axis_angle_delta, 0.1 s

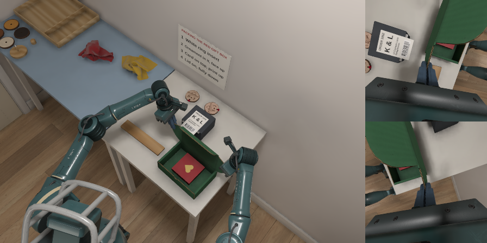R 603 -137 971, 4 31 -95, 99 -12 0, 2. L 612 149 966, 2 -32 -95, -100 -8 1, 2. Base. Camera 60 -347 2215, 40 33 -85, 66 -76 2

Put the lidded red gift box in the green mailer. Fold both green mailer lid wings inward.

right position: -0.8 0.2 0.0; rotation: 0.01 -0.03 -1.00 9.9; gripper: 0.3
left position: -0.8 -0.1 0.1; rotation: 0.00 -0.01 1.00 10.0; gripper: 0.0
base: 0.0 0.0 0.0
